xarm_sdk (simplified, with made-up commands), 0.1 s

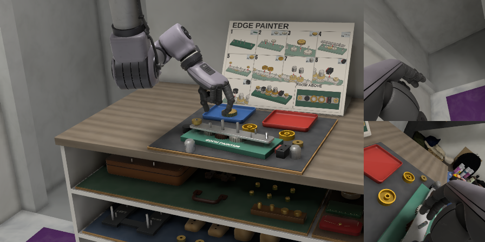R 385 -385 102, 1 0 -100, -41 -91 0, 45, tips 15 17 124, 23 77 125, 5 77 125, -11 40 66, -27 38 59. L 592 425 230, 0 0 -100, -100 0 0, 96, tips 15 12 123, 26 -105 124, 5 -106 125, -16 -106 122, -40 -102 103. Base. Camera -985 -478 599, 92 13 -36, 11 -99 -7
right.set_servo_cartesian([385.3, -384.9, 102.3, 180.0, -0.5, -24.4])
right.set_gripper_position(397)
right.move_thumb(14.9, 17.1, 124.1)
right.move_index(23.2, 77.3, 124.9)
right.move_middle(5.0, 76.6, 125.0)
right.move_ring(-11.3, 40.1, 66.1)
right.move_little(-27.1, 37.8, 59.4)
left.set_servo_cartesian([592.5, 424.8, 230.0, -180.0, 0.1, -90.0])
left.set_gripper_position(850)
left.move_thumb(15.0, 12.0, 123.1)
left.move_index(25.9, -105.4, 124.4)
left.move_middle(5.0, -106.2, 125.3)
left.move_ring(-16.1, -106.3, 121.7)
left.move_little(-39.7, -102.0, 103.2)
base.move(0.0, 0.0, 0.0)

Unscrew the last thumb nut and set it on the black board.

right.set_servo_cartesian([396.6, -343.8, 98.6, 180.1, 0.1, -41.9])
right.move_thumb(14.8, 17.2, 124.1)
right.move_index(23.5, 77.3, 124.9)
right.move_ring(-11.5, 40.1, 65.6)
right.move_little(-27.2, 37.9, 59.2)
left.set_servo_cartesian([592.3, 424.7, 229.9, -180.0, 0.0, -90.0])
base.move(0.0, 0.1, 0.0)
